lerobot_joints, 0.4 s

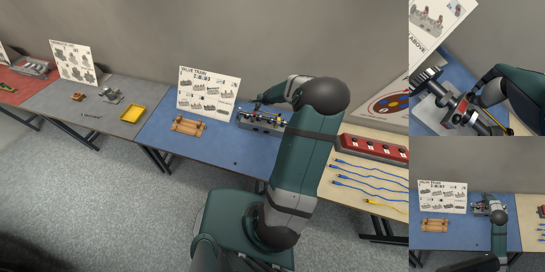R joints -1 38 96 7 0, 700 32 145, 4 0 -100, 100 2 4, 1, tips 13 34 125, 17 56 125, 6 44 69. Torso joints 702. Base. Camera 8 191 780, 52 14 -84, 26 -97 0
{"j1.pos": -1.5, "j2.pos": 38.2, "j3.pos": 96.0, "j4.pos": 6.7, "j5.pos": 0.1, "grip.pos": 1, "thumb_x.pos": 13.0, "thumb_y.pos": 34.0, "thumb_z.pos": 124.5, "index_x.pos": 17.2, "index_y.pos": 56.3, "index_z.pos": 124.9, "middle_x.pos": 6.4, "middle_y.pos": 44.3, "middle_z.pos": 69.0, "t1.pos": 702.1, "forward.pos": 0.0, "left.pos": 0.0, "turn_left.pos": 0.0}

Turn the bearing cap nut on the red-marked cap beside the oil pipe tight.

{"j1.pos": -1.5, "j2.pos": 38.3, "j3.pos": 96.0, "j4.pos": 6.7, "j5.pos": 0.1, "grip.pos": 8, "thumb_x.pos": 16.1, "thumb_y.pos": 29.6, "thumb_z.pos": 124.6, "index_x.pos": 15.9, "index_y.pos": 62.3, "index_z.pos": 125.0, "middle_x.pos": 6.4, "middle_y.pos": 44.2, "middle_z.pos": 68.1, "t1.pos": 702.1, "forward.pos": -0.1, "left.pos": 0.0, "turn_left.pos": 0.0}
